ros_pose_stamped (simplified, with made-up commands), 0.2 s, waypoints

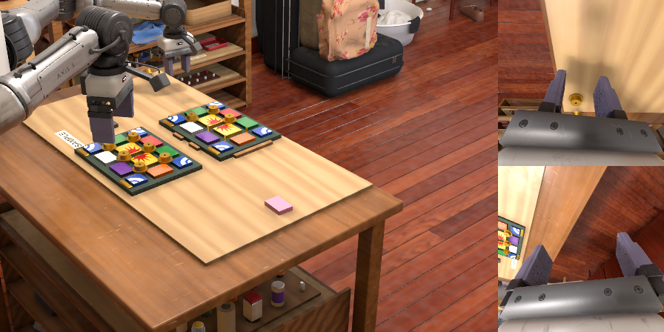R 460 -202 359, 0 0 -100, 0 -100 0, 94. L 316 704 83, 0 0 -100, -76 -65 0, 43. Base. Camera 941 -1415 991, -17 85 -49, 98 19 -1
right_pose: {position: {x: 0.4602, y: -0.2024, z: 0.3587}, orientation: {x: -1.000, y: 0.000, z: 0.000, w: 0.000}}
right_gripper: {position: 0.0940}
left_pose: {position: {x: 0.3160, y: 0.7038, z: 0.0826}, orientation: {x: 0.908, y: -0.418, z: 0.001, w: 0.000}}
left_gripper: {position: 0.0425}
base: {forward: 0.0000, left: 0.0000, turn_left: 0.000}

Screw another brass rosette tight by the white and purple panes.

right_pose: {position: {x: 0.4602, y: -0.2026, z: 0.3586}, orientation: {x: -1.000, y: 0.000, z: 0.000, w: 0.000}}
left_pose: {position: {x: 0.2714, y: 0.7509, z: 0.0816}, orientation: {x: 0.968, y: -0.250, z: 0.001, w: 0.000}}
base: {forward: 0.0001, left: -0.0001, turn_left: 0.000}
